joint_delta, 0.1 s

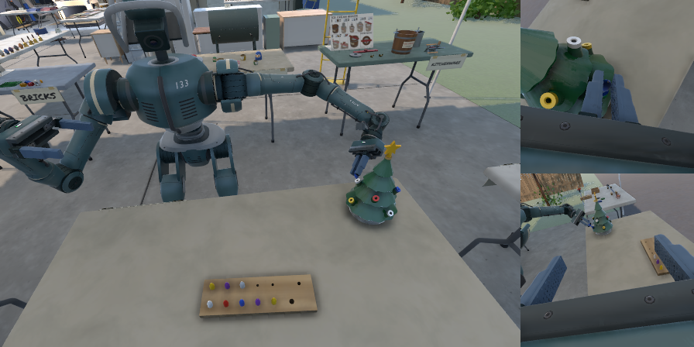R joints 40 29 8 116 -70 88 -25, 401 -155 370, 12 98 -14, 99 -12 3, 110. L joints 111 106 -126 63 -26 75 -142, 325 619 99, 66 -56 -51, -74 -36 -56, 11. Torso joints 313. Base. Camera 922 237 659, -75 6 -66, 11 99 -4

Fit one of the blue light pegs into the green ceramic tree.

L502497495496504500497489 B500500500
